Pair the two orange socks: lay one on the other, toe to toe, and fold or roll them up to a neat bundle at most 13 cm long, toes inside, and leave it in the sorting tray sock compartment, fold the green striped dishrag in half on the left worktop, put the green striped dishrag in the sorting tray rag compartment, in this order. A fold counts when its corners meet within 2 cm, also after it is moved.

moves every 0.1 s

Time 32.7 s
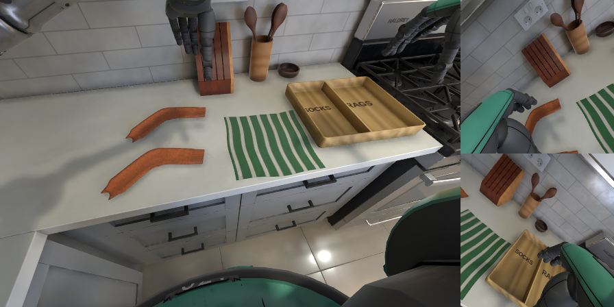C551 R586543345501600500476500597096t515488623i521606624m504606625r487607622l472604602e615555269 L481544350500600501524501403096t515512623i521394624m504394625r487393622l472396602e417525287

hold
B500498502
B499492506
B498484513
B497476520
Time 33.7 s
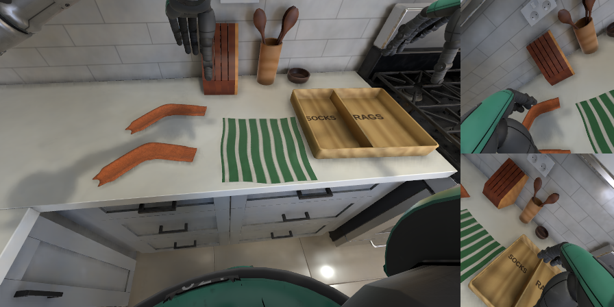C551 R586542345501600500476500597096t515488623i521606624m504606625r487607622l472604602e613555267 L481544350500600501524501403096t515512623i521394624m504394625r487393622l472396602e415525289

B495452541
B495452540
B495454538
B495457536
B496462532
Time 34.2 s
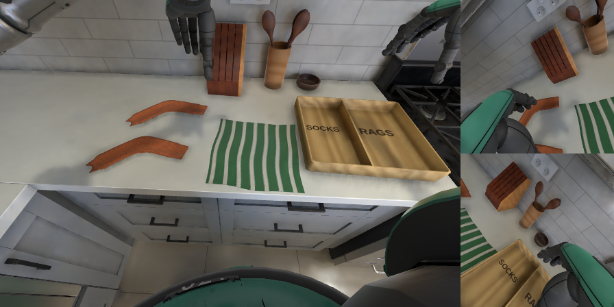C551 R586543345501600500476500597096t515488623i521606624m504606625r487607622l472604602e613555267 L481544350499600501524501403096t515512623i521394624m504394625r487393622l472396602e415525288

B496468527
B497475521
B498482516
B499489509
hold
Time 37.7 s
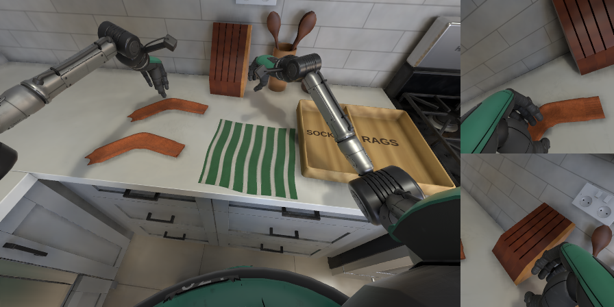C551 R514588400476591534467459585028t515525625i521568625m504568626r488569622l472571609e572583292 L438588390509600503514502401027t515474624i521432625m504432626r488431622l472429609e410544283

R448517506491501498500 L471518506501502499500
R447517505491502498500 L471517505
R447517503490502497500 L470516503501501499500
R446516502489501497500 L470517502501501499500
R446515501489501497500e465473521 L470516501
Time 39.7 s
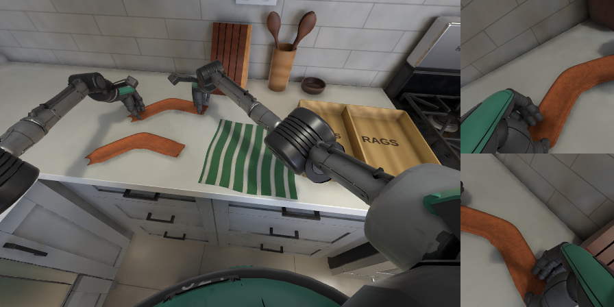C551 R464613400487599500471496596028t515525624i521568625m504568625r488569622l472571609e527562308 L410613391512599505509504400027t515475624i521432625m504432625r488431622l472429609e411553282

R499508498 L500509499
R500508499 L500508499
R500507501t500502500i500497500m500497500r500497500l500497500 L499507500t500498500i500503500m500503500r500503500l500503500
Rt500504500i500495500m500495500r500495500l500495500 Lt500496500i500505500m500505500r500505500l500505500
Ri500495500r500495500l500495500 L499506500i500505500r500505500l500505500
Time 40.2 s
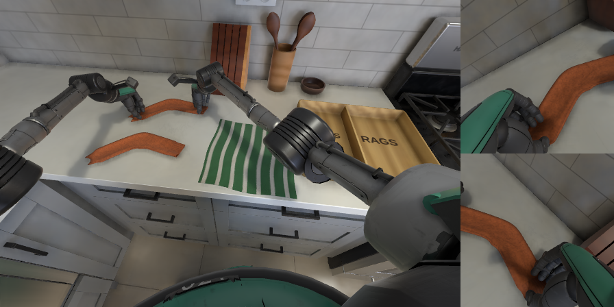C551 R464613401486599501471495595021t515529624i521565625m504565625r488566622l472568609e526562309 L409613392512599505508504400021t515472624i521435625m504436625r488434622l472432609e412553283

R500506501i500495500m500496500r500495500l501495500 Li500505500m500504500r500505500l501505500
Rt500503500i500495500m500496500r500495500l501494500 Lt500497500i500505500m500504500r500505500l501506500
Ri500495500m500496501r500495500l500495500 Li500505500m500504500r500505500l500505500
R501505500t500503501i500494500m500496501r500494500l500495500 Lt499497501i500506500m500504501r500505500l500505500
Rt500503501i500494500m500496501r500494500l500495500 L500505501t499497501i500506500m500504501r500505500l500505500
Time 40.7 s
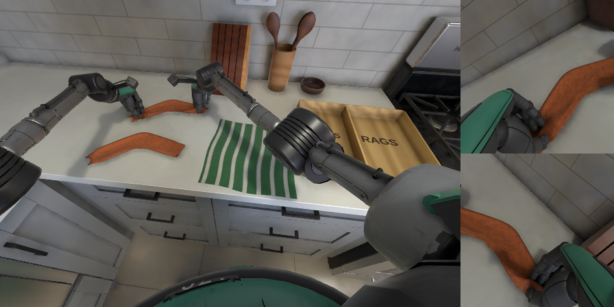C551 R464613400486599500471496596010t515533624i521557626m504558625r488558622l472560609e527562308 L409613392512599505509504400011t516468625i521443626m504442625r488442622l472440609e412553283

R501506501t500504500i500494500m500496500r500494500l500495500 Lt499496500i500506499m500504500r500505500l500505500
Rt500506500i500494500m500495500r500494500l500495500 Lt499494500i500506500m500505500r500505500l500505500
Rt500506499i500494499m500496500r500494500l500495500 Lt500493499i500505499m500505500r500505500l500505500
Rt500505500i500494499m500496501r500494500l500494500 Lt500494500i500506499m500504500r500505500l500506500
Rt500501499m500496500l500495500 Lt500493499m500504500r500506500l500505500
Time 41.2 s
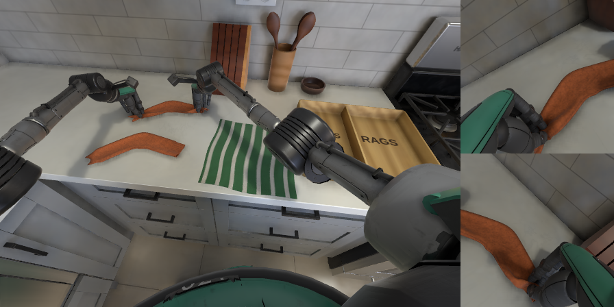C551 R464613400486599500471495595000t515536625i521551626m504551625r487549622l472551610e527562308 L410613392512599505509504400000t515463625i521448626m504449625r487450622l472449610e412553283

Rm500496500 Lt500498499m500504500
R501506500t500506499m500500499 L499506500m500505500
Rt500513497i499494498m500499499 Lt501490497i499506498m500501499
Rt501520494i499491497m500498499 L499505499t501482495i499508497m500501499
Rt501521492i498489495m500496498 Lt502477493i499511496m500502498
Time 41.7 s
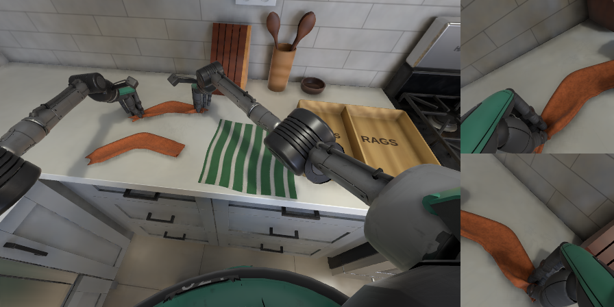C551 R464613400486599500471496596000t516537625i522551626m504551625r487547622l472549609e527562308 L410613392512599505509504400000t515463625i522449626m504450625r488453622l472451609e412553283

Lt502478492
L499506501i498512495
Rt502519493i500487495 Lt502478492i497513495m500504498
hold
L499505500t502478492
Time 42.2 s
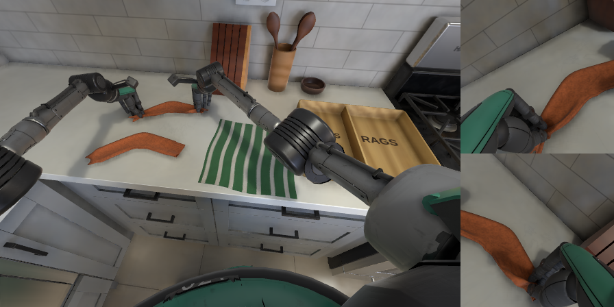C551 R464613400486599500471496596000t515538625i521552626m504551624r487547622l472549609e527562308 L409613392512599505509504400000t515462625i522449626m504451625r488453622l472451609e412553283

R500506501
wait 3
L499506500
hold
hold
R500504501 L499505500
R500498500 L499499499
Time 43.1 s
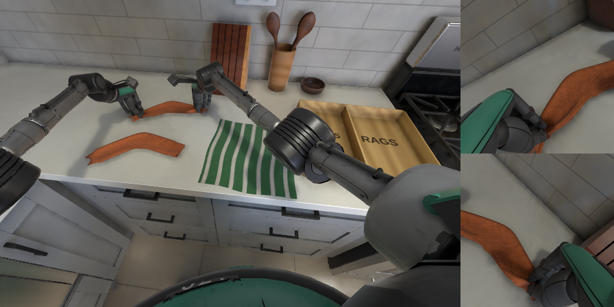C551 R464613400487599500471496596000t516538625i521552626m504551624r487547622l472549609e527562308 L409613391512599505509504400000t515462625i522449626m504451625r488453622l472451609e412553282

R499489498 L498490498
R497474494 L496475495
R495460489500501500500 L495461490500501500500
R492456480 L492457481
R488461472500501499500 L488461474499501500500
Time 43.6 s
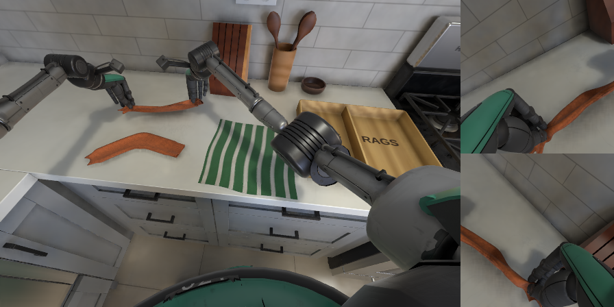C551 R461597393487599500472496596000t516538625i521552626m504551625r487547622l472549609e530564308 L407597385512599505508504400000t515462625i522449626m504451625r488453622l472451609e400551276

R485472465499501499500 L483472467499502500500
R481482460499501500500 L480481462e463495465
R479493456499501500500 L479493459
R479502454499502499500 L479502457499501499500
R480513456 L480512458499502499500
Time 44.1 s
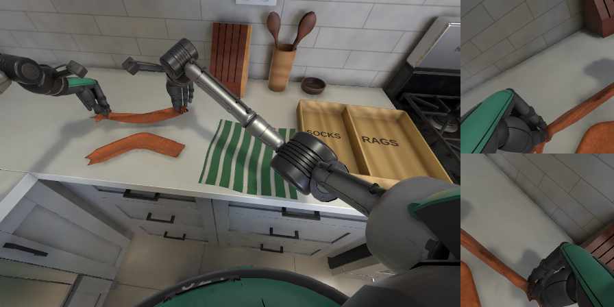C551 R452592372487599500475497597000t516538625i521552626m504551625r487547622l472549609e531572303 L397592365511599504506503400000t515462625i522449626m504451625r488453622l472451609e382549257

R483520459500501500500 L482519461
R488525463500501500500e504519485 L488525465499502500500
R494527467 L494526468
R499525471 L499524472
R502523474 L502522474
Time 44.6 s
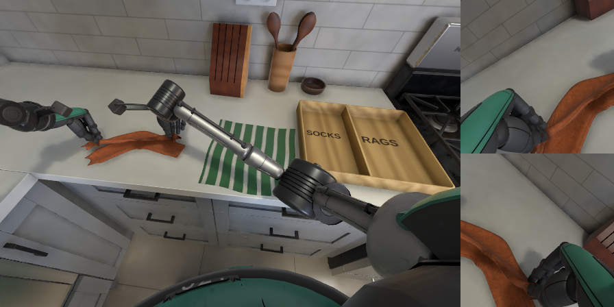C551 R447605354487599500476497597000t516538625i521552626m504551625r487547622l472549609e533582295 L393604348511599503504503400000t515462625i522449626m504451625r488453622l472451609e375551240

R503521479 L503520478
R503519483 L503519482t502479492i498513495
R502514489t501511496i499495498m500502500r499506500l499505501 L502514489t501488495i499505498m500497500r499493501l499494501
R501508494t500496499i500509500m500513501r500513501l498513501 L501508494t501505499i500490501m500486501r499484501l498485501
R501504497t499486500i500517501m500515500r499522500l499520501 L500504497t501516500i500480501m500482501r499476500l499477500
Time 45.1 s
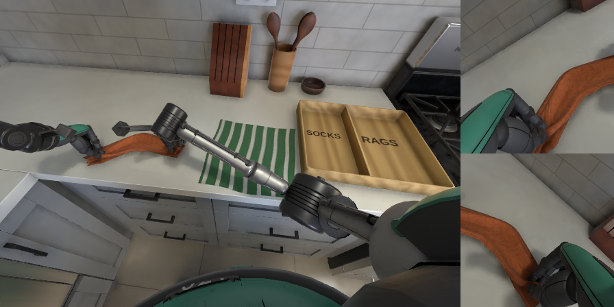C551 R448612347487599500475497597004t515538624i521555626m504558625r487556622l471558610e537587290 L394612341512599503504503400003t515463624i521447626m504443625r487443623l470441610e373551233

R500501499t500482500i500519500m500515500r500516500l501519499 L500501499t501519500i500476500m500481501r500484499l501483500
R500497500t500487500i500513499m500511500r501509499 L500496500i500483498m500487500r501491499l501491499
R500492500t500495500r501505499l502506499 L500492500t500506500i500493498r501494499l502494499
R502486500 L501487501501501500500t500501500
R504480500r500503500 L502483501500503500500r500497500
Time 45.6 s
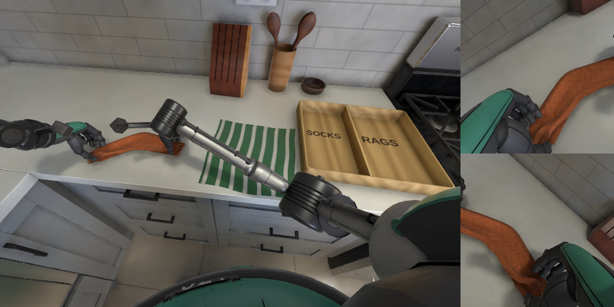C551 R449608347487599500476497597034t515522624i521572625m504572625r488571621l473574609e537587291 L394608341512599504503503400038t515480625i521427625m504427625r487427621l473425609e373551233

R511478499500498499500e510492512 L504484503500508501500
R518479498500496498500e520490516 L506488505501512501500
R524482498500494498500e527491515 L509493507501516501500
R527483498500494498500e528493511 L510496507501519502500
R528483497500494498500e527495507 L510497507501520502500
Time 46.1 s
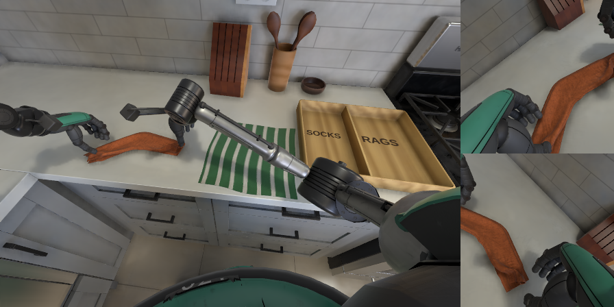C551 R460598346490600500468497595034t515522624i521572625m504572625r488572622l473574609e547583297 L397603344509600501476504403038t515480625i521427625m504426625r487426622l473424609e374550236

R528483496500493498500 L510497507501520502500
R528484496500493498500 L510498508501520502500e507502518
R528484497500493498500 L510498508501520502500e507501518
R528485498500494498500 L510498508501520502500
R527488497499494498500 L511500507500520502500
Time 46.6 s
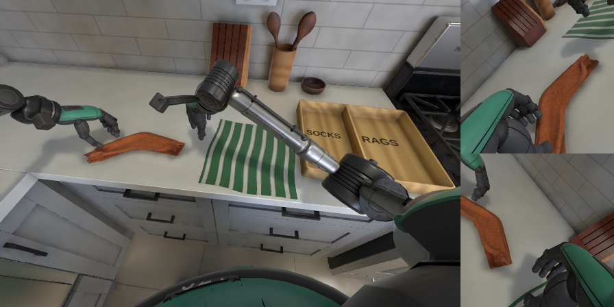C551 R475590344494600499456498590034t515522624i521572625m504572625r488572622l473574609e560581298 L403603348506600500443503418038t515480625i521427625m504426625r487426622l473424609e377552246

R525491497500493498500 L510499508501520502500
R524493497500493498500 L510500507501520502500
R523495498500494498500 L510500507501520502500
R523496497500494498500 L510500507501520502500
R523496497500493498500 L510500507501520502500
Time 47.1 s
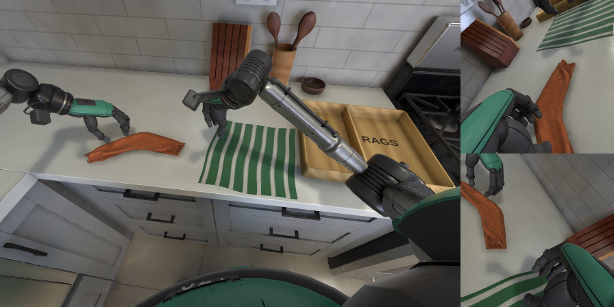C551 R487587343497600500446499584034t515522624i521572625m504572625r488572622l473574609e571579296 L408603352503600499417502444038t515480625i521427625m504426625r487426622l473424609e384554257

R523495498500493498500 L510500507501519502500
R522496498500494498500 L510500507501519502500
R521496498500495498500 L509500507501518502500
R516497498500496499500 L507500505500513501500
R510498498500497499500 L505500503500508501500
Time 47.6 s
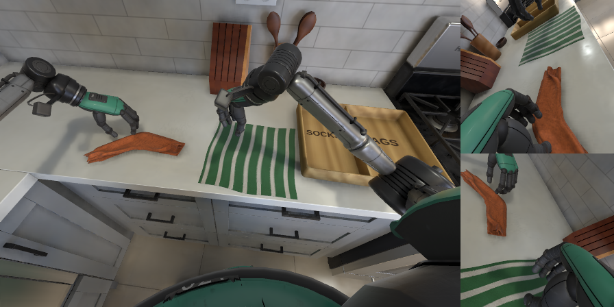C551 R497586342500600500438500579034t515522624i521572625m504572625r488572622l473574609e581577293 L412603355500600500404500470038t515480625i521427625m504426625r487426622l473424609e393553268

R504499499 L502500501500504501500
hold
hold
hold
L500502500
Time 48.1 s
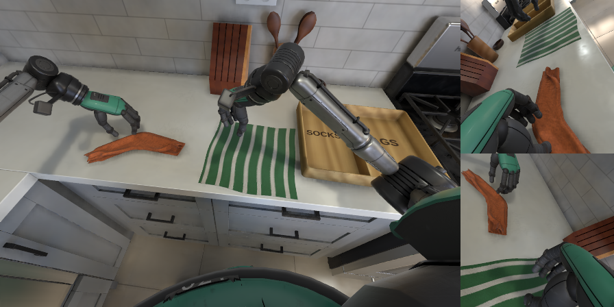C551 R498585342501600500437501578034t515522624i521572625m504572625r488572622l473574609e582576293 L412603355499600500404499473038t515480625i521427625m504426625r487426622l473424609e394552270

L501508499
L502516498
L502522498
L502523498500500499500
L502517499
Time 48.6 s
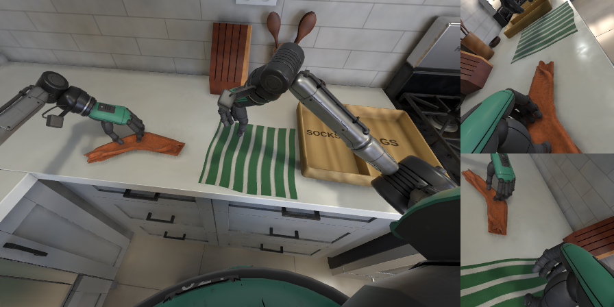C551 R498585342501600500438501578034t515522624i521572625m504572625r488572622l473574609e582577293 L413612355500600500404500473038t515480625i521427625m504426625r487426622l473424609e395556270

L501510499
L500506499
L500506499t500496499i500502500m500502500r500503500l500503500
L500505500t500494500i500504500m500504500r500505500l500505500
Li500504500m500504500r500505500
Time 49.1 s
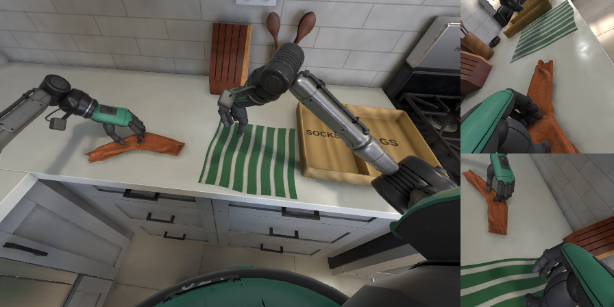C551 R498585342501600500438501578034t515522624i521572625m504572625r488572622l473574609e581577293 L413613355500600501404500473033t515478624i521429625m504430625r487430622l473428609e396557270

L499504499i500504500m500504500r500505500l500505500
Lt500495500i500504500m500504500r500505500l500505500
Lt501495500i500504501m500504501r500505500l500505500
Lt501495500i500504501m500504501r500505500l500505500
Lt501494500i500505500m500504500r500505500l500505500
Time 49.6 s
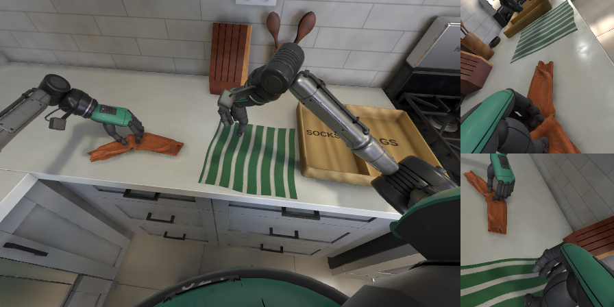C551 R498585342501600500438501578034t515522624i521572625m504572625r488572622l473574609e581577293 L413613355500600501404500473022t515472625i521435626m504435625r487437622l472435609e396557270

Lt500494500i500507500m500505500r500505500l500505500
Lt500495500i500507500m500505500r500505500l500505500
Lt500494499i500507499m500505500r500505500l500505500
Lt501494499i500508499m500505500r500505500l500505500
Lt501494500i500507500m500505500r500505500l500505500
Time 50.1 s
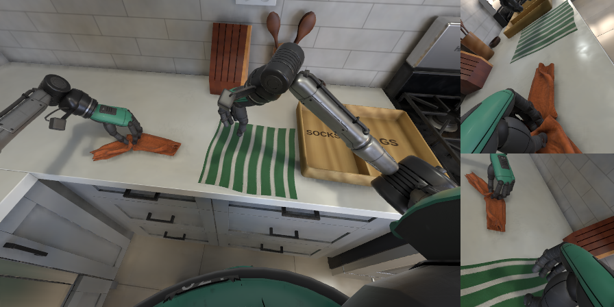C551 R498585342501600500438501578034t515522624i521572625m504572625r488572622l473574609e581577293 L413613355500600501404500473006t515465624i521445626m504443625r487445622l472443609e396557270

Li500505500m500505500r500505500l500505500
Lt500495500i500507499m500505500r500505500l500505500
Lt500493499i500507498m500505500r500506500l500505500
L499504499t501497499m500506500l501504500
Li500503499m501506500
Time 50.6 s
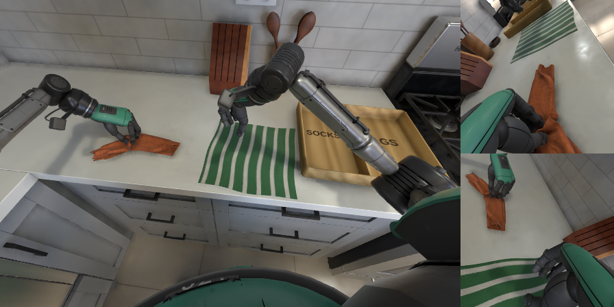C551 R498585342501600500438501578034t515522624i521572625m504572625r488572622l473574609e581577293 L414612355500600501404500473002t514466626i521449626m503449626r487453622l472450609e395557270

Lt501491498i499505499m501502499
Lt502483495i499508497m501502497
L498505499t502477493i499511496m500503497
Lt502477492i499511496
Lm500505498
Lt502477492
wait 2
Li498512496m501506498
L499504500i498512495
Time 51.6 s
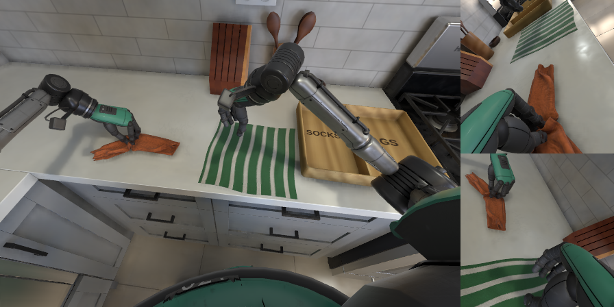C551 R498585342501600500438501578034t515522624i521572625m504572625r488572622l473574609e581577293 L413613355500600501404500473000t514463625i522448626m504448626r487453622l473451609e396557270

hold
Lm500506497
hold
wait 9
R506499500 L500498499500499500500
R513499500 L501489499499496500500
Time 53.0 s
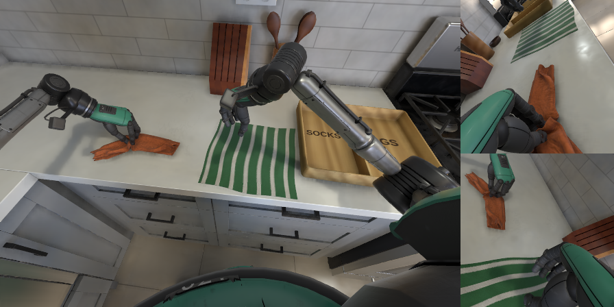C551 R500585341501600500438501578034t515522624i521572625m504572625r488572622l473574609e582576293 L413612355500600500404500472000t515463625i523448626m503449626r487453622l473451609e395557269

R525498500500501500500 L502474499499492499500
R536497498500502500500 L505460500500488499500
R544496497500503501500 L508453499500486500500
R548496497500503501500 L511450498499485500500
R551496498500503500500 L515451498499484499500e486484491
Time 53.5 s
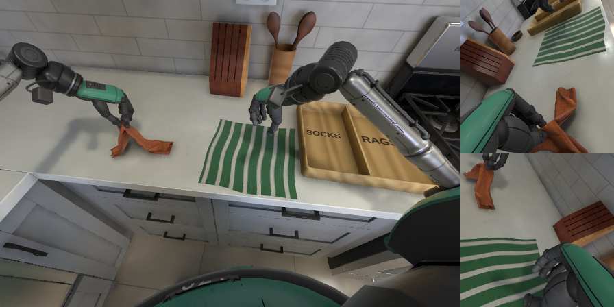C551 R520583341500600500441500581034t515522624i521572625m504572625r488572622l473574609e598571283 L417590354501600500413500450000t514462625i523448626m503449626r487453622l473451609e388552264

R552496499499503500500 L519454498499483499500e488483493
R552496499499503500500 L524458497498483499500
R551496498500503500500 L527461497499483499500
R551496497500503499500 L532465496499484499500
R552496497500503499500 L537468495499484499500
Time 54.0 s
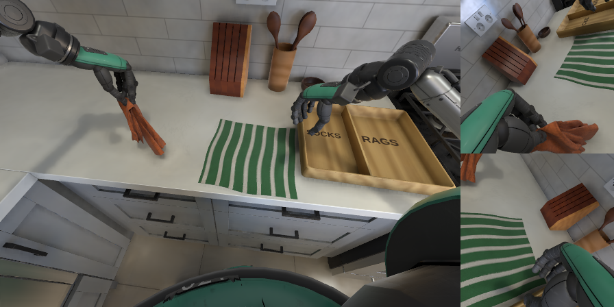C551 R547581340500600500445500584034t515522624i521572625m504572625r488572622l473574609e613563264 L431569353502600499432501427000t514462625i523448626m503448626r487453622l473451609e384545262

R552497498500503500500 L541473495499483499500
R552498498499503500500 L544478495499483499500
R550497498499503500500 L547482495499484499500i497513495
R547497498499503499500 L549487495499485499500
R542498498500503499500 L547491494499486499500e517491519
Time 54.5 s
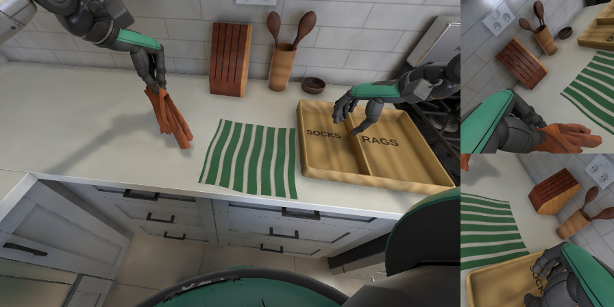C551 R572579339500600500449500586034t515522624i521572625m504572625r488572622l473574609e611571251 L456560350504600498456501410000t512462625i521448626m503448626r487453622l473451609e389540268

R537498498500503500500 L543493495499488499500e517491518
R527499498 L532496496499491499500
R517499499 L521498497499494500500
R507499500 L509499499
R502499500
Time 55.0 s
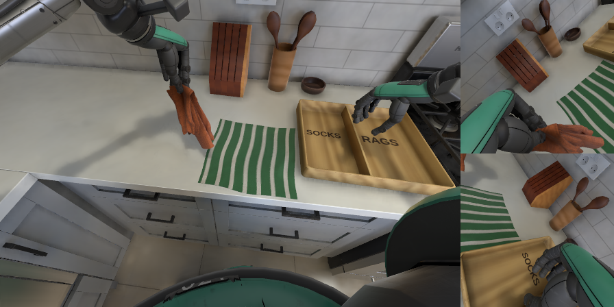C551 R583579339499600500451500587034t515522624i521572625m504572625r488572622l473574609e610573248 L468558349505600498467499406000t512462625i521449626m503448626r487453622l473451609e395537275

L500500500
hold
hold
hold
hold
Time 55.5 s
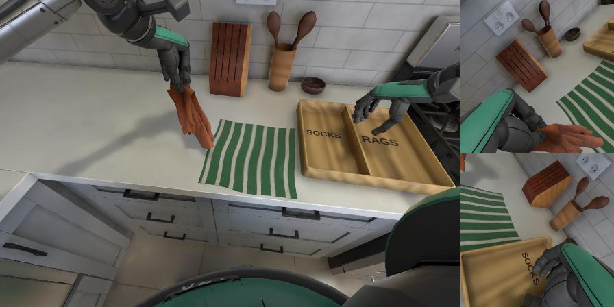C551 R583579339500600500451500587034t515522624i521572625m504572625r488572622l473574609e610573249 L468558349505600498467500406000t512462625i521449626m503448626r487453622l473451609e395537275

hold
hold
hold
hold
hold
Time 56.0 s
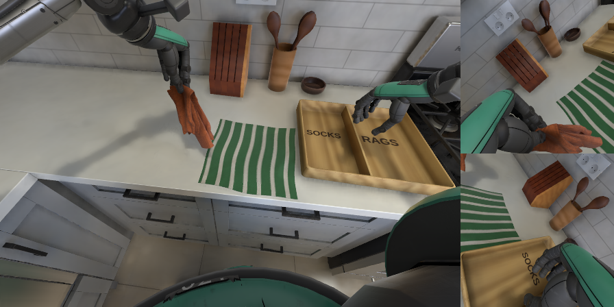C551 R583579339500600500451500587034t515522624i521572625m504572625r488572622l473574609e610573249 L468558349505600498467500406000t512462625i521449626m503448626r487453622l473451609e396537275

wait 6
B500497499
B499491498
B497482497
B495473496
B494466494
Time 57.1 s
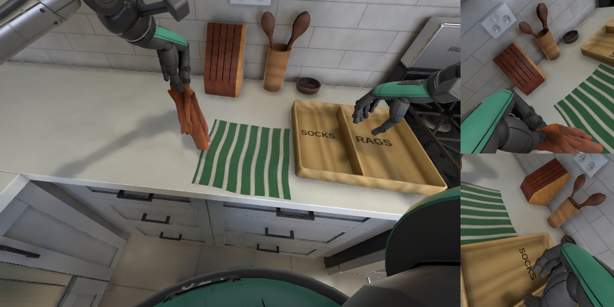C551 R583578339500600500451500587034t515522624i521572625m504572625r488572622l473574609e611573249 L468558349505600498467500406000t512462625i521449626m503448626r487453622l473451609e397537275

B494460492
B493455491
B492452491
L500500500 B492452492
B492453492
